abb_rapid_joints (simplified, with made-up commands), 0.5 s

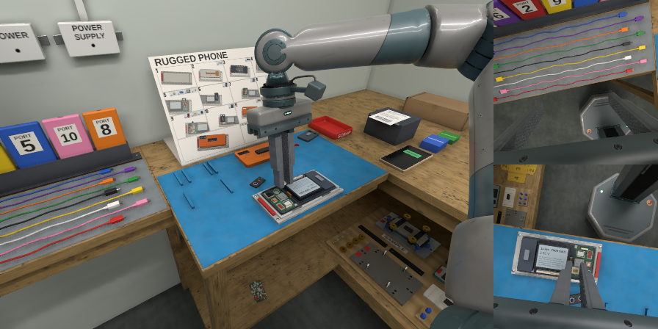R joints 133 52 -123 114 123 -91 48, 466 -313 58, -21 -2 -98, -7 100 0, 15. L joints 145 35 -123 92 132 -94 44, 554 249 227, 0 0 -100, 0 -100 0, 128. Torso joints 463. Base. Head -28 34. Camera 132 -42 385, 73 -39 -56, -47 -88 0
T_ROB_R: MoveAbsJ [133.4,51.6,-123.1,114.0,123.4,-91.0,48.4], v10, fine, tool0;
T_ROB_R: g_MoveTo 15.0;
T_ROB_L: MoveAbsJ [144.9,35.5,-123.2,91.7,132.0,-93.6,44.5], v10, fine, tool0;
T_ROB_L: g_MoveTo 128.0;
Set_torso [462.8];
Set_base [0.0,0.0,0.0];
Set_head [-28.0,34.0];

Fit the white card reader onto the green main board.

T_ROB_R: MoveAbsJ [134.5,53.4,-123.9,120.2,123.9,-89.3,52.7], v80, fine, tool0;
T_ROB_R: g_MoveTo 9.9;
T_ROB_L: MoveAbsJ [144.9,35.4,-123.2,91.6,132.0,-93.6,44.4], v10, fine, tool0;
